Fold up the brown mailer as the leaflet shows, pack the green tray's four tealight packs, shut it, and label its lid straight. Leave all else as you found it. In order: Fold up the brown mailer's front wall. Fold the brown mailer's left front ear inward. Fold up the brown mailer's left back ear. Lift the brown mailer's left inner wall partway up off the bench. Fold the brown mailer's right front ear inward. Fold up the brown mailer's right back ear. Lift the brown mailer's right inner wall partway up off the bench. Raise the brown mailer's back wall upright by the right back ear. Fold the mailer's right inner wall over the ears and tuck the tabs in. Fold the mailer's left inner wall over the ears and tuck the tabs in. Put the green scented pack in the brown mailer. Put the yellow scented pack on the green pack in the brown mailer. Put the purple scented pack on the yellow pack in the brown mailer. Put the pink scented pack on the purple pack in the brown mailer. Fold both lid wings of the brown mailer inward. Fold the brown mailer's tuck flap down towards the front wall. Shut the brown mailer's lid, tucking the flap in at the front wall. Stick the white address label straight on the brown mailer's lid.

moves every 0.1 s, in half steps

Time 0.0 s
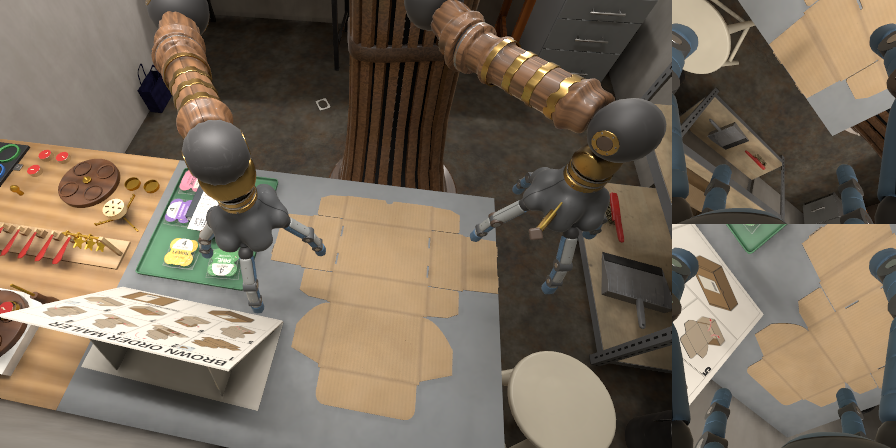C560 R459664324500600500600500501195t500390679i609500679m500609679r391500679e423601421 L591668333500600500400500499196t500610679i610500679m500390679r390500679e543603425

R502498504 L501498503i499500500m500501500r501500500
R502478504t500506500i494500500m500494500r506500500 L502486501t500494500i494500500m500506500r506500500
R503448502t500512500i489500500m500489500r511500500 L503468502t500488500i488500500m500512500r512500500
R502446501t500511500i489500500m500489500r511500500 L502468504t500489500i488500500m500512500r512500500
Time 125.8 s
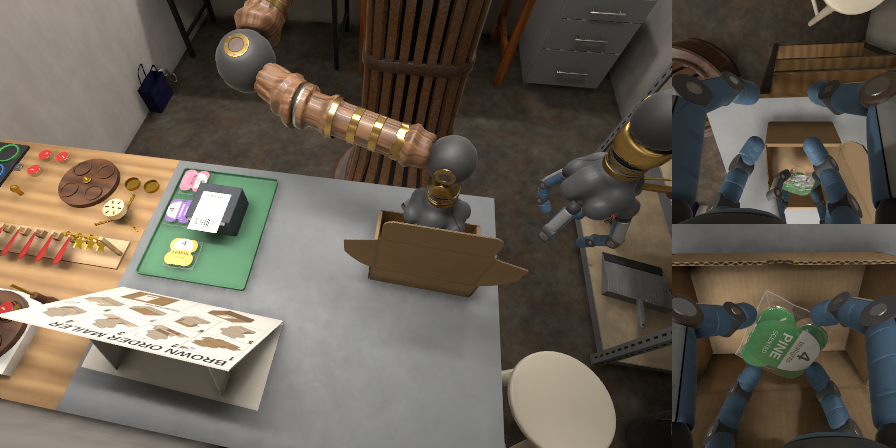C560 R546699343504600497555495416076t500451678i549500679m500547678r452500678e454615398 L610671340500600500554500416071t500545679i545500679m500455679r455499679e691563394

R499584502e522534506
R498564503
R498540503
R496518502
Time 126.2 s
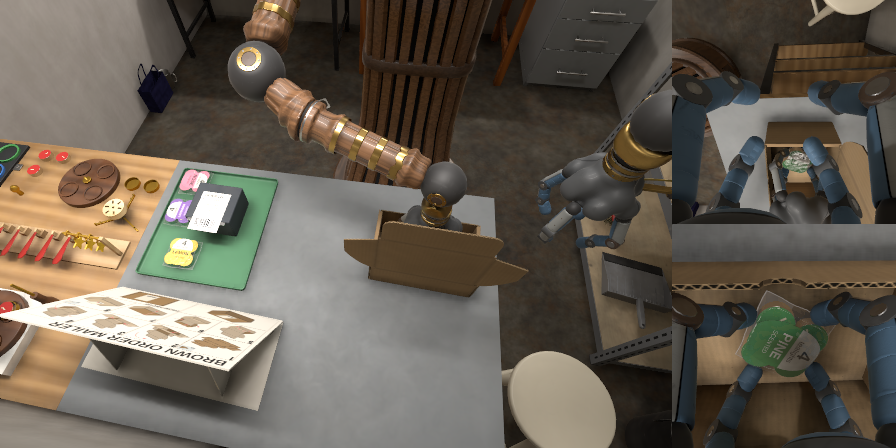C560 R546714343504600497555495416076t500451678i549500679m500547678r452500678e457621400 L610671339500600500554500416071t500545679i545500679m500455679r455499679e691563394

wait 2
R499500502
Rt500506499i490499497m501492498r508499498
Rt500502499i497500499m500497499r503500499
Rt500499500i501500500m500501500r499500500
Rt500499500i501500500m500501500r499500500
Rt500498500i502500500m500502500r498500500
Rt500498500i502500500m500502500r498500500
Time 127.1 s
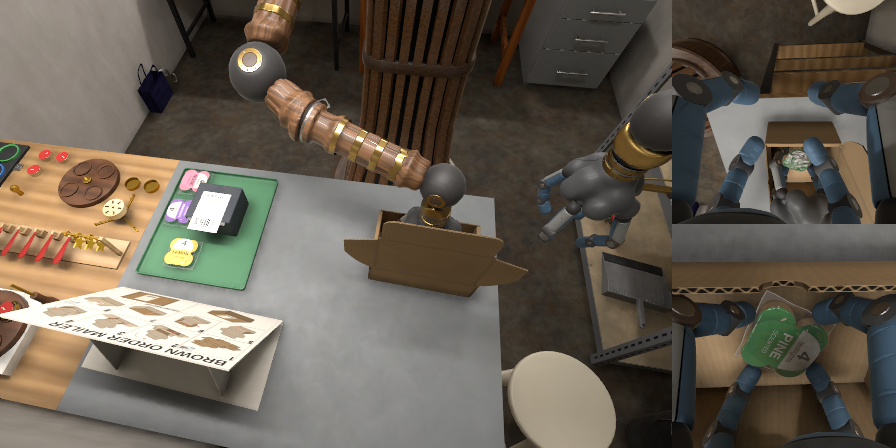C560 R546714343504600496555495416081t500449678i552499679m500550678r449500678e457621400 L610671340500600500554500416071t500545679i545500679m500455679r455499679e691563394

Rt500498500i502500500m500502500r498500500
Rt500498500
R498492503
R498458503501500503500t500498500
R499418502502500504500i501500500m500502500e500458479
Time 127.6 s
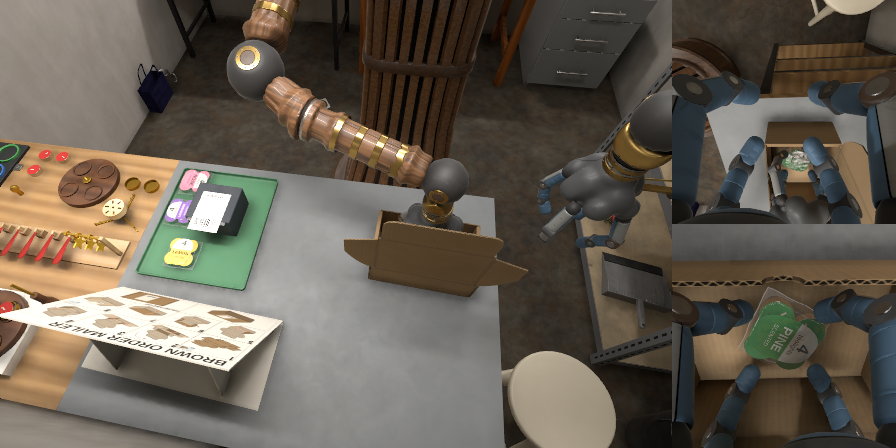C560 R546709343503600497555496416084t500447678i552499679m500551678r448500678e457620400 L610671339500600500554500416071t500545679i545500679m500455679r455499679e691563394

R499398502504500505500r499500500e500446475
R493402505504500505500t500500501r499500501e496454482
R461430517e468468500
R422460527503500502500t500500501m500501501e435480521
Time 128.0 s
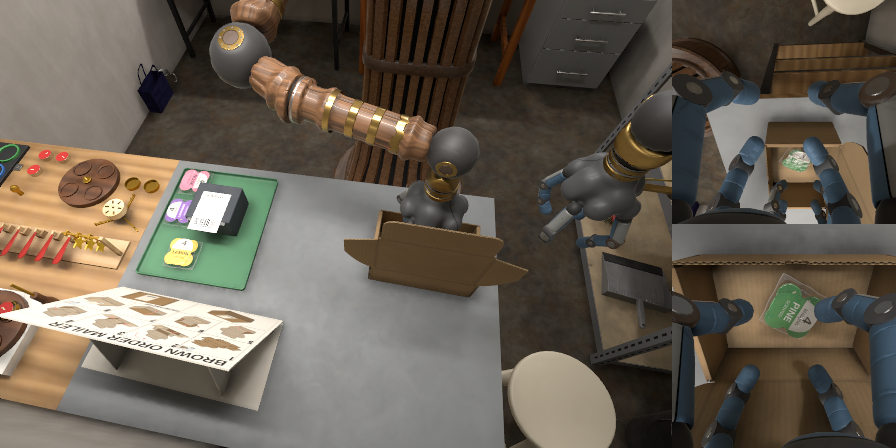C560 R541691345500600499555499416086t500447679i553499679m500553678r447500679e452610397 L610671339500600500554500416071t500545679i545500679m500455679r455499679e691563394

R401482533e419492537
R392494536m500501500e415500548
R393500534e417500554
R394500532e421494554
